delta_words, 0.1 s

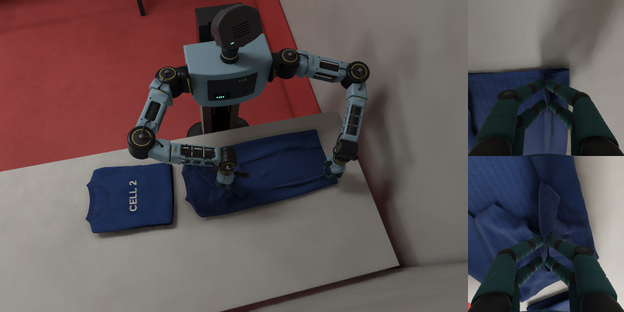R 26 1286 394, -3 99 -14, -19 -14 -97, 0, tips 19 -9 130, 19 7 130, -19 4 129, -19 -12 129. L 494 1316 462, 2 100 -9, 23 -9 -97, 0, tips 18 6 131, 19 -10 132, -19 -5 131, -19 11 131. Base. Camera 1362, 5 93 38, 100 -5 0

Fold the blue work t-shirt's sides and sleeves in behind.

R down 1 near 2 tipaway 0t500522487i500468477m500471479r500531481 L down 1 near 2 tipaway 0t501475484i500538473m500535473r500465476 B500500500
